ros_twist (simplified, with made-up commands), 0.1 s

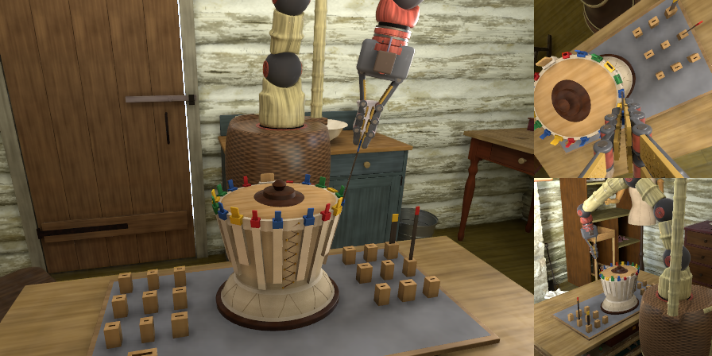R 594 -138 398, -13 -14 -98, 67 72 -19, 2. Base. Camera 1140 -643 551, -84 44 -32, 47 88 0

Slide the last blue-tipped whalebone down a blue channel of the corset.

twist: {linear: {x: 0.004, y: -0.041, z: -0.181}, angular: {x: 0.01, y: 0.02, z: 0.00}}
gripper: {position: 0.000}
cmd_vel: {linear: {x: 0.000, y: 0.000}, angular: {z: 0.00}}
